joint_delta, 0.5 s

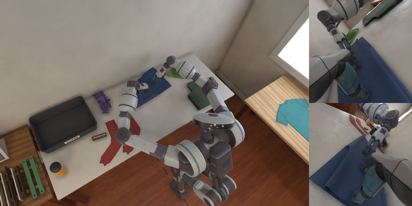R joints 110 31 -60 63 101 -81 -76, 921 -157 25, 17 5 -98, -15 99 2, 90, tips 21 3 154, 30 113 155, 6 113 155. L joints 111 35 -70 82 95 -65 -44, 868 66 26, 14 0 -99, -13 99 -2, 90, tips 21 -3 153, 30 -113 154, 6 -113 154. Torso joints 271. Base. Camera -38 685 1546, 41 -36 -84, -56 -83 8

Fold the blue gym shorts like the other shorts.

R487522505546500506522500t501500499i500500500m500500500 L497509501522495502514499t500499500i500500500m500500500 B500500500
